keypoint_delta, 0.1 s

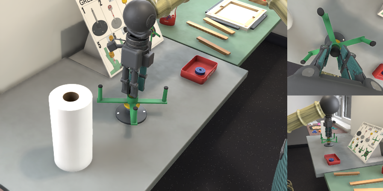R 28 669 894, 0 100 0, 49 0 87, 28. Camera 779, 5 62 79, 100 -9 0

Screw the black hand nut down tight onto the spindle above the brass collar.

R501500500488500517511500481
